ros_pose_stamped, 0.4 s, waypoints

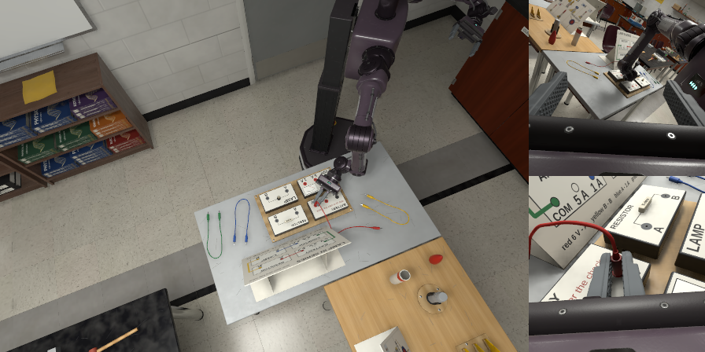R -13 -655 65, -32 -87 -38, -94 34 0, 11. L 403 105 391, -21 -97 -7, -89 17 43, 110. Base. Camera 28 -1175 1437, -21 38 -90, 94 32 -8
right_pose: {position: {x: -0.0133, y: -0.6546, z: 0.0651}, orientation: {x: 0.477, y: -0.680, z: 0.319, w: 0.456}}
right_gripper: {position: 0.0110}
left_pose: {position: {x: 0.4028, y: 0.1045, z: 0.3912}, orientation: {x: 0.572, y: -0.455, z: 0.300, w: 0.613}}
left_gripper: {position: 0.1100}
base: {forward: 0.0000, left: 0.0000, turn_left: 0.000}

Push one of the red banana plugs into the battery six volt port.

right_pose: {position: {x: -0.0126, y: -0.6547, z: 0.0649}, orientation: {x: 0.477, y: -0.684, z: 0.318, w: 0.451}}
right_gripper: {position: 0.0000}
left_pose: {position: {x: 0.4028, y: 0.1029, z: 0.3913}, orientation: {x: 0.573, y: -0.455, z: 0.299, w: 0.612}}
base: {forward: 0.0001, left: 0.0001, turn_left: 0.000}
